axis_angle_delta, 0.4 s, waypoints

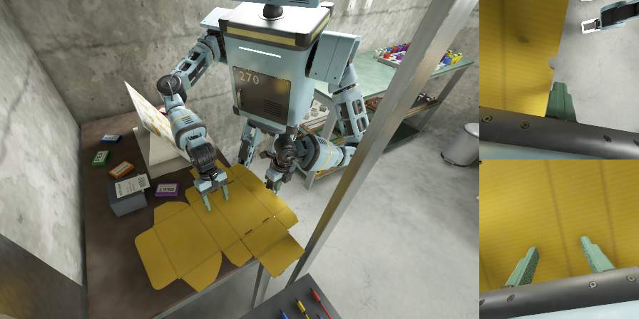R 495 61 21, 10 29 -95, 94 -35 -1, 69. L 307 224 23, 1 0 -100, -93 37 -1, 0. Base. Camera 870 388 719, -62 -38 -69, -54 84 2

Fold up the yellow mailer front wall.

right position: 0.0 0.0 -1.4; rotation: -0.35 -0.56 -0.75 0.1; gripper: 7.0
left position: -0.1 0.2 -1.6; rotation: 0.12 0.98 0.16 0.3
base: 0.0 0.0 0.0
